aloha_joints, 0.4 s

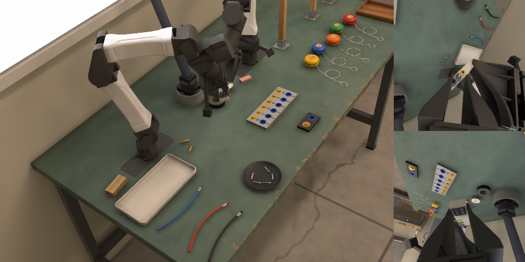R joints 38 -20 108 71 62 -85, 237 -108 193, -4 57 -82, -79 -52 -32, 26. L joints 65 -15 113 37 75 -97, 223 -46 207, 6 -71 -70, 19 -68 71, 22. Camera 903 -955 1081, -49 53 -69, 78 61 -9
[1.130, -0.254, 1.976, 0.653, 1.317, -1.690, 0.29, 0.662, -0.344, 1.877, 1.242, 1.076, -1.489, 0.34]

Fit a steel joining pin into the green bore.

[1.105, -0.256, 1.973, 0.690, 1.287, -1.710, 0.29, 0.662, -0.344, 1.877, 1.242, 1.076, -1.480, 0.21]
